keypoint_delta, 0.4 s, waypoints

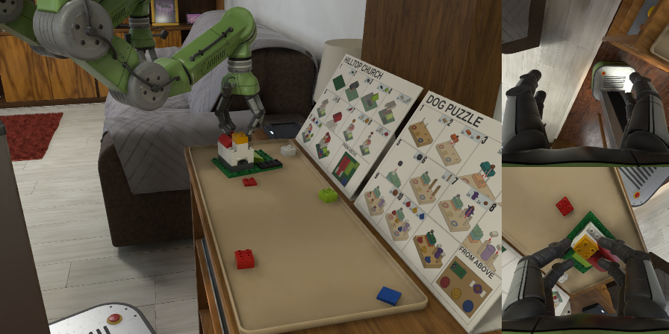R -27 398 1141, 0 100 -2, -94 1 33, 40, tips 19 -28 146, 18 27 147, -18 28 147, -18 -27 146. L -332 334 1443, 0 100 0, 56 0 -83, 126, tips 18 74 147, 18 -74 147, -18 -74 147, -18 74 147. Base. Camera 523, 0 41 91, 100 0 0

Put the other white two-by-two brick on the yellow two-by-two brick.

R555501549493500480506499524t500497500i500503500m500503500r500497500 L500500500500500500500500500 B500500500
